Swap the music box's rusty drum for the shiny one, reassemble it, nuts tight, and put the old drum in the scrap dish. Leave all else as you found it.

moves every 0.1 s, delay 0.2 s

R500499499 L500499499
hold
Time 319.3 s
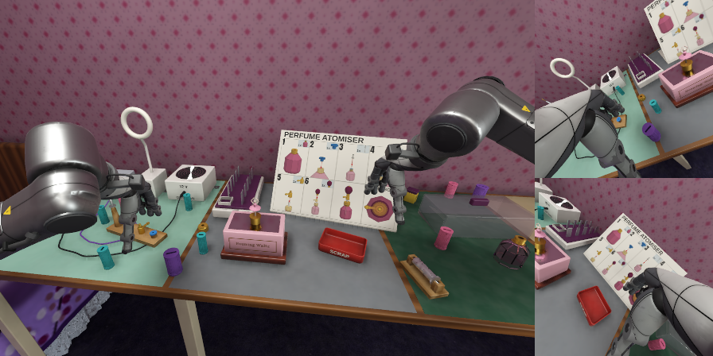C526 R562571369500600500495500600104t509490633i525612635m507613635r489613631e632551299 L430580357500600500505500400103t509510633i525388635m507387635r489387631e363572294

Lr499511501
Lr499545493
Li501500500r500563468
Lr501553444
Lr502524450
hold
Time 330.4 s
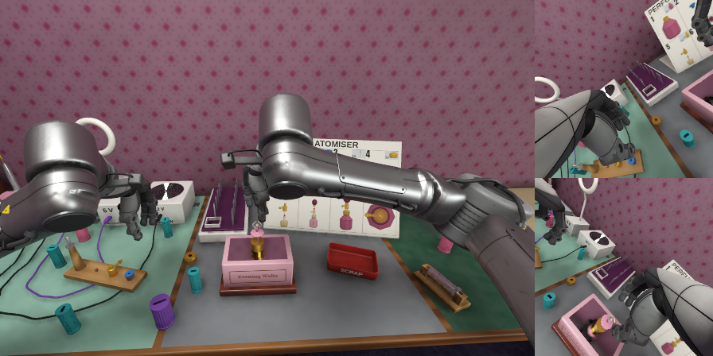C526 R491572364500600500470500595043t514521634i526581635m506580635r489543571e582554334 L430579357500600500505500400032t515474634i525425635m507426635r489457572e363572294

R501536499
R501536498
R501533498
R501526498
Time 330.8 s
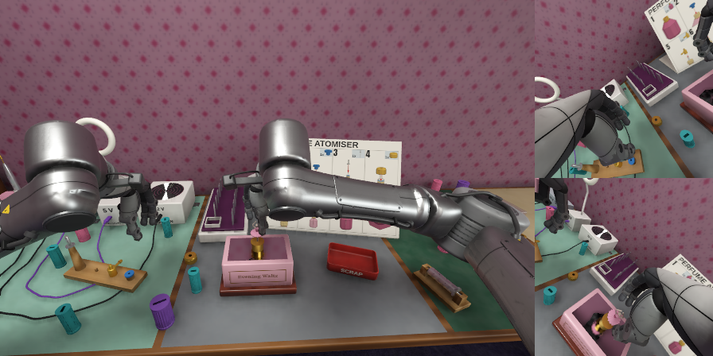C526 R491583364500600500469500595043t514521634i526581635m506580635r489543571e583562333 L430579357500600500505500400033t515474634i525425635m507425635r489457572e363572294

R501518499e502509498
R500510499
hold
R501500499
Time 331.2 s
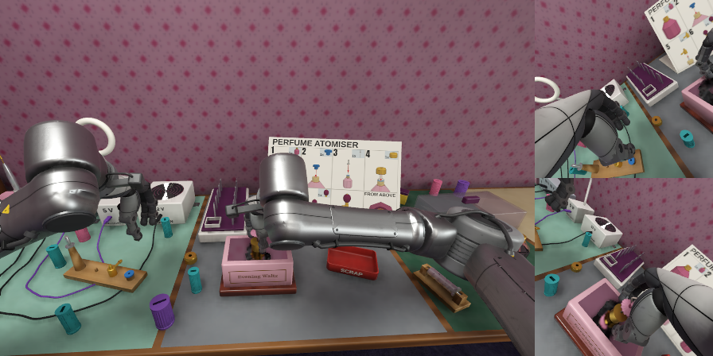C526 R491594363500600500470500595043t514521634i526581635m506580635r489543571e585569332 L430579357500600500505500400033t515474634i525425635m507425635r489457572e363572294

hold
hold
hold
R501499499500487500500t500502500i500499500m500498500
R501499499500472500500t500504500i500498500
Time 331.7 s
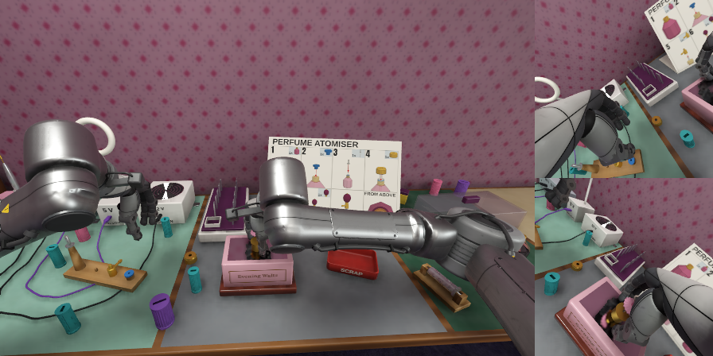C526 R491595363500600500469500595043t514521634i526581635m506580635r489543571e585569332 L430579357500600500505500400033t515474634i525425635m507425635r489457572e363572294

R502499499500458500500t501519497i499491499m500491498r500501498
R502499499500449501500t500501500i500498500m501500500r500501500
R501499499500445501500
R500498500500448501500t498491501m500504501r500500501 L501499499
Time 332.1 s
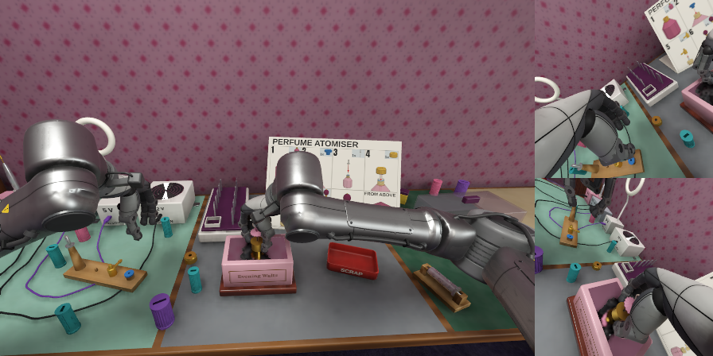C526 R491595363502600500431501573028t515531633i525575635m506574634r489544570e591569329 L430579357500600500505500400033t515474634i525425635m507425635r489457572e363572294

R500497500500467502500
R500497499499487502500t500499500
hold
hold
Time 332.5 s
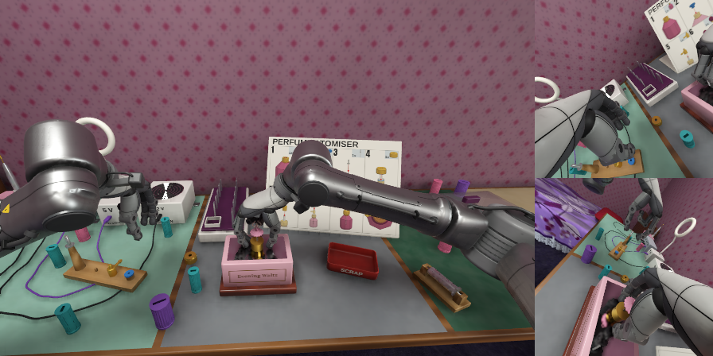C526 R491595363500600501402500522039t514523634i525578635m507578635r489544571e595565328 L430579357500600500505500400033t515474634i525425635m507425635r489457572e363572294

Rt500501500i500499500m500498500
Rt501505500i500496500m500495500
Rt501508500i500492500m500492500
Rt502510500i500490500m500490500
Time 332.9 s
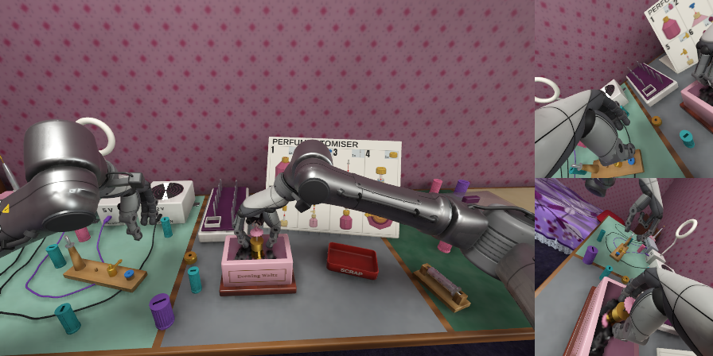C526 R491595363500600500402500522037t514524634i525577635m507577635r489544571e595565328 L430579357500600500505500400033t515474634i525425635m507425635r489457572e363572294

Rt500501500i500499500m500499500
Rt500508498i499497499m500496498r500500498
Rt502519494i499493497m500492496r500500497
Rt502526491i498488496m500488495r500500497
Rt502524491r500500497
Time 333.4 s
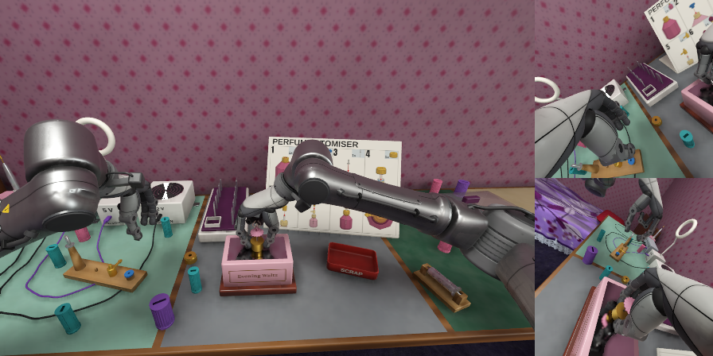C526 R491595363500600500402500522024t515530634i525571635m507570635r489544571e595565328 L430579357500600500505500400033t515474634i525425635m507425635r489457572e363572294

Rt502524491i498487496m499487495r500500497
Rt502524491r500500497
Rt502524491r500500497
Rt502524491r500501497
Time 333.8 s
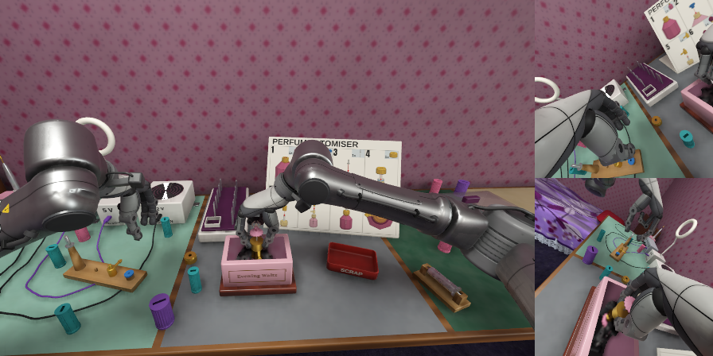C526 R491595363500600500402500522020t516534633i525570635m507569634r489544567e595565328 L430579357500600500505500400033t515474634i525425635m507425635r489457572e363572294

Rt502524491r500501497
Rt502524491r500501497
Rt501524491r500501498
R500498499t501524491
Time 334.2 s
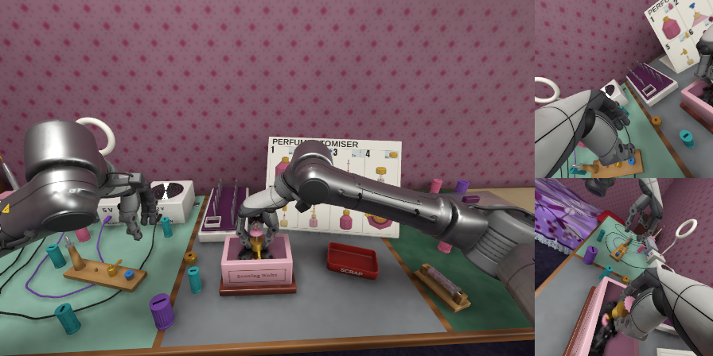C526 R491595363500600500402500522020t516534633i525570635m506569634r489545563e595565328 L430579357500600500505500400033t515474634i525425635m507425635r489457572e363572294

R501490499t501524491r500501499
R501480499t501524491
R501469499t501524491
R502462498t501524491
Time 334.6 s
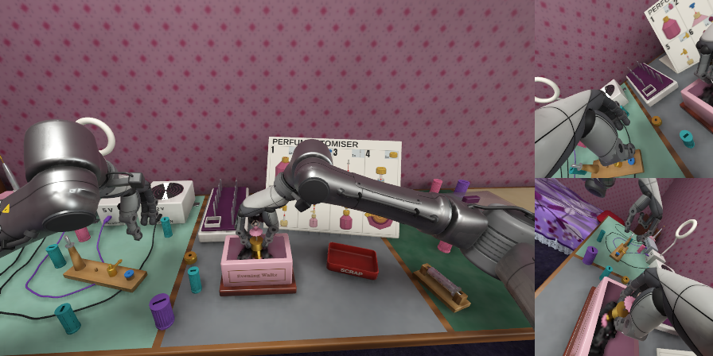C526 R491594363500600500402500522020t516534633i525570635m506569635r489546561e595565328 L430579357500600500505500400033t515474634i525425635m507425635r489457572e363572294

R511463493t501523491
R523470487t501523491
R537482481t501523492
R547492477t501523492
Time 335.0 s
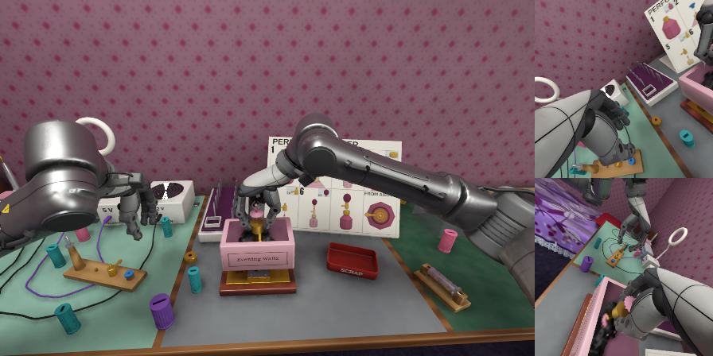C526 R493580362500600500402500522020t516534633i525570635m506569635r489546560e596557328 L430579357500600500505500400033t515474634i525425635m507425635r489457572e363572294

R551499475t500523492m500488495
R551500474t500523492
R551500474t500523491
R551500474t500524491
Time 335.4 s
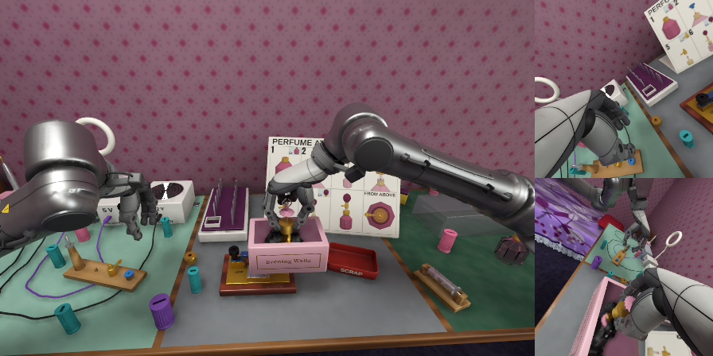C526 R510576354500600501402499522020t516534633i525570635m506569635r489546560e612555319 L430579357500600500505500400033t515474634i525425635m507425635r489457572e363572294

R549503475t500524491e539490456
R544508476t500523492e535493456
R529521484t500523492e523504469
R514534493t500523492e511513484
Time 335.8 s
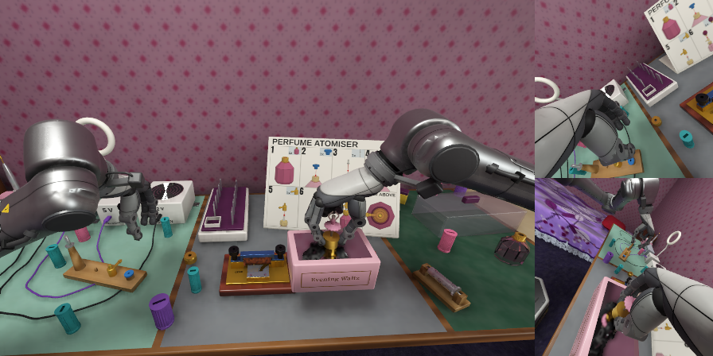C526 R531576344499600501402499522020t516534633i525570635m506569635r489546560e630552301 L430579357500600500505500400033t515474634i525425635m507425635r489457572e363572294

R504541498t500523491e505519493
R500539499t500523491e503520496
R499530499t500523492
R500522498t500523492
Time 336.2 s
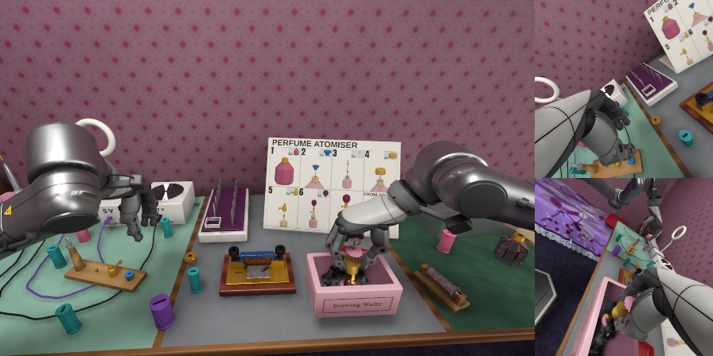C526 R539589340500600500402500522020t516534633i525570635m506569635r489546560e637556292 L430579357500600500505500400033t515474634i525425635m507425635r489457572e363572294

R500514498t499523492
R500509499t499523492
Rt499523492
Rt499524491
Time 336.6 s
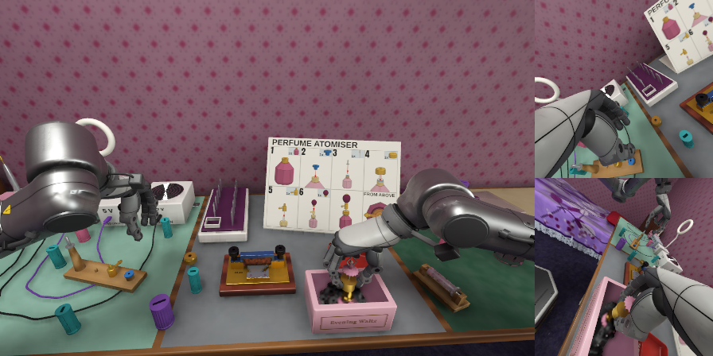C526 R538600340500600500402500522020t516534633i525570635m506569635r489546560e637561291 L430579357500600500505500400033t515474634i525425635m507425635r489457572e363572294

Rt499524491
Rt499524491
Rt499518494i499490497m500491497 L501499499500501500500
Rt500506498i500497499m500497499 L505500500500508500500e495491496
Rt500499500i500501500m500501500 L510501501500518500500e491489492
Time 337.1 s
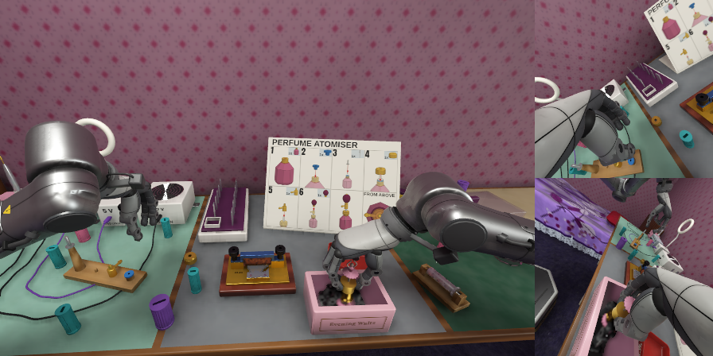C526 R538601340500600500402500522020t516533633i525569635m506568634r489546560e637562290 L430579357500600500505500400033t515474634i525425635m507425635r489457572e363572294

L515502501500528500500
Ri499501500m500501500 L519504501500535500500
Rt500500499i500501500m500501500 L522505502500539499500
R500498499t500498500i500503500m500503500 L524504503500541499500
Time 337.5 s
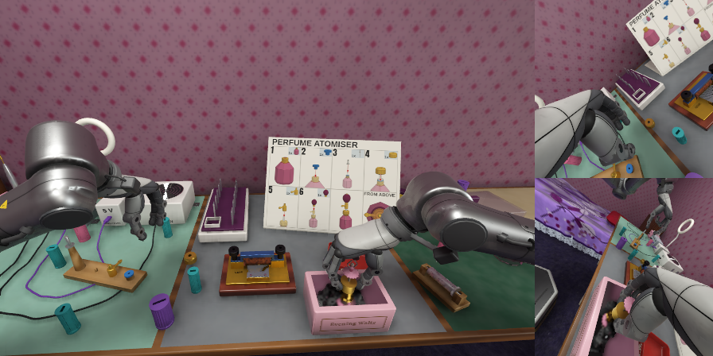C526 R538601340500600500402500522023t515531633i526571635m506570635r489546560e637562291 L434580358499600499481499402033t515474634i525424635m507425635r489457572e361569292

R500486499t499493500i500508500m500508500r500499503 L524504503500542499500
R500472499t498489500i500509500m500509500r500498506 L524504503501543499500
R500461499t499492500r500497507 L524504503501543499500
R499456500500501500500t499496501i500502501r500498507 L524504503500542499500
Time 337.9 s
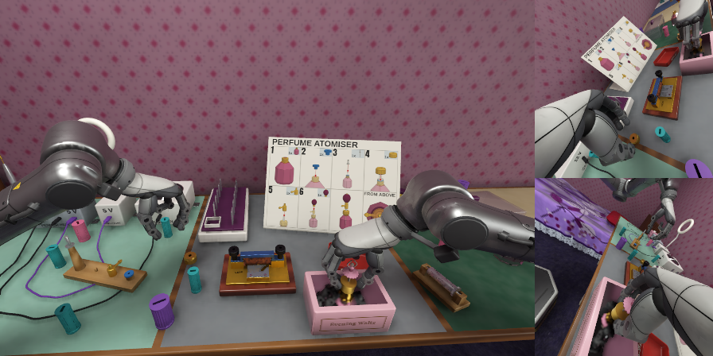C526 R538599340500600500402500522030t515528633i525575635m506574635r489546561e637561291 L443582359499600499431498428033t515474634i525424635m507425635r489457572e363571295

R495461503500509500500t500500501 L524505503500542499500
R490470507500520500500r500500503 L525505503500542499500
R484484511500531500500 L524504503500542500500
R480494514500539500500 L524504503500542500500
